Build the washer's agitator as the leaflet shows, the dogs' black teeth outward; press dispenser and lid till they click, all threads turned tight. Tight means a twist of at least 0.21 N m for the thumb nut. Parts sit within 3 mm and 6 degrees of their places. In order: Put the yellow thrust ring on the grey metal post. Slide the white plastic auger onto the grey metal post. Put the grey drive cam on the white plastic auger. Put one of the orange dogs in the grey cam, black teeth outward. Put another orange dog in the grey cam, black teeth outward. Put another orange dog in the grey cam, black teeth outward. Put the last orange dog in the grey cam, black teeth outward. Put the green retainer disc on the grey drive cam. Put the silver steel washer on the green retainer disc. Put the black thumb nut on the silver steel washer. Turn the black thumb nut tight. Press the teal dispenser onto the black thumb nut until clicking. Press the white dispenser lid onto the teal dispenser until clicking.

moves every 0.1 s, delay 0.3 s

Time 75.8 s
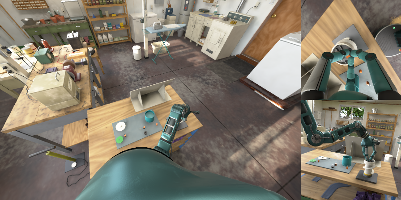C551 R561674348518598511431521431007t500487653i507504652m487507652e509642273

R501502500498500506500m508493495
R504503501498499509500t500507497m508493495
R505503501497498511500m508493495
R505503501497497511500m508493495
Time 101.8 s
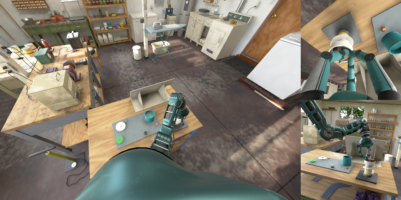C551 R552674351498597523418486555005t500486651i504502651m489507651e514633289

R498502504490500496500m511496494
R498502504490500496500m511496494
R498502503491500496500m511496495
R498502502494500497500m511496495
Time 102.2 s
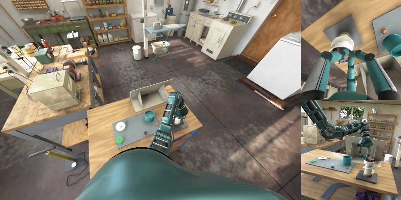C551 R551675351501599516417492556005t500486651i504502651m489507651e513632291

Rm511496495
Rm511496494
Rm511496494
Rm511496494
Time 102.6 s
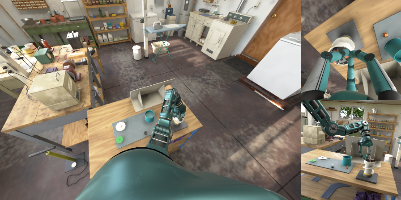C551 R551676352506600504417503556005t500486651i504502651m489507651e512627297

Rm511496494
Rt500506497i497498498m508497496
Rt500502499i499499499m503499499
Rt500499500i501500500m499500500
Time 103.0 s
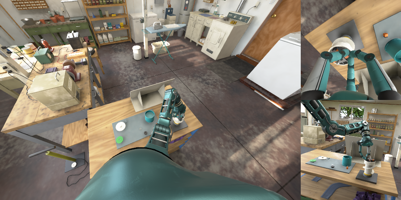C551 R551676352507600503417504556005t500486652i504502651m489506651e512627298

Rt500499500i501501500
Rt500498500i502501500m499501500
Rt500498500i502501500m498501500
Rt500498500i503501500
